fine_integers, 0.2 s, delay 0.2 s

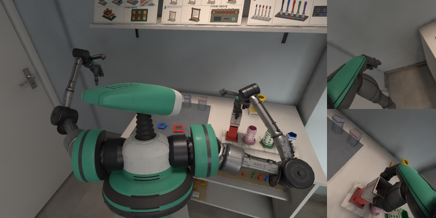R 386 -442 188, 0 0 -100, 95 -32 0, 40, tips 15 19 124, 24 74 125, 6 74 125, -10 43 56, -22 42 51. L 669 328 287, 0 0 -100, -100 0 0, 96, tips 15 12 123, 21 -106 124, 4 -106 125, -13 -107 122, -28 -104 102. Base. Camera -359 -80 784, 81 2 -59, -2 -100 -5
38555,-44162,18776,25516,18238,7,4000,1544,1938,12415,2383,7433,12510,647,7442,12517,-1031,4306,5561,-2207,4221,5058,66906,32756,28653,22177,-22221,-28,9600,1513,1202,12308,2106,-10569,12422,401,-10624,12529,-1250,-10687,12156,-2811,-10442,10219,0,0,0

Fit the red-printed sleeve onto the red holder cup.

38529,-44105,17269,25512,18247,-1,2502,1649,4066,11924,2270,6313,12309,605,6410,12208,-1053,4334,5554,-2141,4135,5098,66900,32761,28654,22177,-22222,-27,9600,1513,1202,12308,2106,-10569,12422,400,-10624,12529,-1250,-10687,12156,-2811,-10442,10219,5,16,-2
